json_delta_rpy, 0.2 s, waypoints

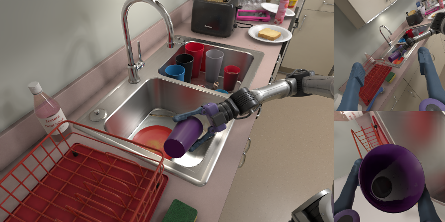R 429 -488 226, 97 -6 -24, -16 61 -78, 87. L 391 102 578, -11 -99 -10, -94 14 -31, 100. Camera 652 -119 732, -30 -66 -69, -89 45 -4

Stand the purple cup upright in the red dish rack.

{"right": {"position": {"x": 0.3, "y": -1.5, "z": 6.2}, "rotation": {"roll": -3.0, "pitch": 1.3, "yaw": 1.0}, "grip": 0.62}, "left": {"position": {"x": 0.0, "y": 0.1, "z": 0.0}}}
